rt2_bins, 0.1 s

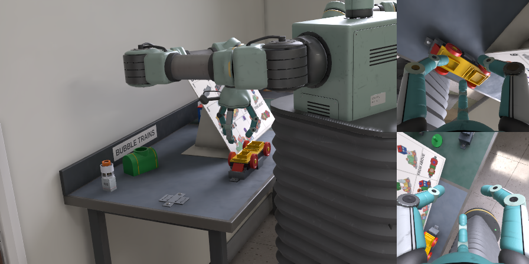R 459 -301 199, 45 -8 -89, -84 -37 -40, 74, tips 0 -45 147, 39 22 147, -39 22 146. L 381 106 108, 7 -1 -100, 99 10 7, 60, tips 0 39 146, 33 -19 146, -33 -19 146. Base. Camera -795 970 566, 81 -51 -29, -55 -83 -7

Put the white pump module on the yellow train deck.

0 128 128 128 128 128 128 122 128 128 128 128 128 128 128 128 128 133 144 131 123 118 151 140 128 128 128 128 128 128 128 128 128 128 128 128
